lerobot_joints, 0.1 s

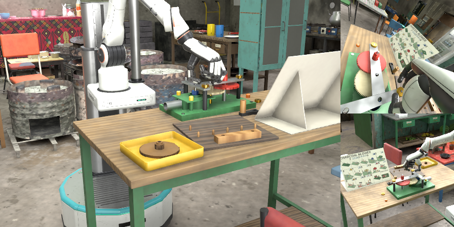R joints -15 13 104 25 47 -77, 600 254 97, 0 0 -100, 56 83 0, 21, tips 24 36 155, 24 97 156, 8 61 105, -14 57 94, -31 56 85. Torso joints 405. Base. Camera 1936 -417 440, -89 34 -29, 36 93 -1
{"j1.pos": -15.1, "j2.pos": 12.8, "j3.pos": 103.8, "j4.pos": 25.3, "j5.pos": 46.8, "j6.pos": -77.2, "grip.pos": 16, "thumb_x.pos": 23.8, "thumb_y.pos": 36.2, "thumb_z.pos": 154.6, "index_x.pos": 23.8, "index_y.pos": 96.6, "index_z.pos": 156.4, "middle_x.pos": 8.4, "middle_y.pos": 61.4, "middle_z.pos": 105.5, "ring_x.pos": -13.7, "ring_y.pos": 57.4, "ring_z.pos": 94.1, "little_x.pos": -30.5, "little_y.pos": 55.9, "little_z.pos": 84.7, "t1.pos": 405.1, "forward.pos": 0.0, "left.pos": 0.0, "turn_left.pos": 0.0}

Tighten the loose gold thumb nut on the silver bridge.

{"j1.pos": -13.9, "j2.pos": 14.4, "j3.pos": 102.1, "j4.pos": 25.1, "j5.pos": 47.4, "j6.pos": -78.0, "grip.pos": 11, "thumb_x.pos": 24.8, "thumb_y.pos": 41.2, "thumb_z.pos": 154.6, "index_x.pos": 24.8, "index_y.pos": 91.6, "index_z.pos": 156.4, "middle_x.pos": 8.4, "middle_y.pos": 61.5, "middle_z.pos": 105.7, "ring_x.pos": -13.7, "ring_y.pos": 57.4, "ring_z.pos": 94.1, "little_x.pos": -30.3, "little_y.pos": 55.9, "little_z.pos": 84.8, "t1.pos": 405.2, "forward.pos": 0.1, "left.pos": -0.2, "turn_left.pos": 0.0}
